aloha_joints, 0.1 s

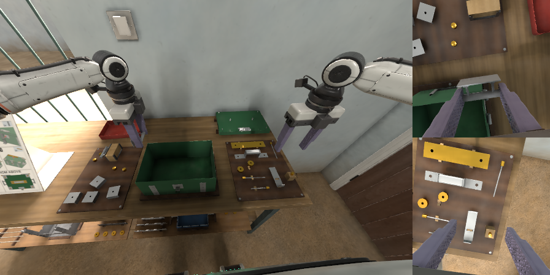R joints 101 66 -98 106 95 -91 40, 436 -338 951, 0 0 -100, 0 -100 0, 84. L joints 95 33 -94 80 93 -91 134, 543 203 941, 1 4 -100, 100 -4 1, 59. Torso joints 352. Base. Head -6 46. Camera 150 -8 1322, 69 -7 -72, -10 -99 0
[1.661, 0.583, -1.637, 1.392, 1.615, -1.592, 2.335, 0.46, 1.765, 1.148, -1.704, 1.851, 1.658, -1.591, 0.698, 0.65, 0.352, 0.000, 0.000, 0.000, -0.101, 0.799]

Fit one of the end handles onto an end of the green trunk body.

[1.670, 0.479, -1.598, 1.434, 1.636, -1.616, 2.483, 0.38, 1.765, 1.149, -1.704, 1.851, 1.658, -1.591, 0.698, 0.65, 0.352, 0.000, 0.000, 0.000, -0.101, 0.799]
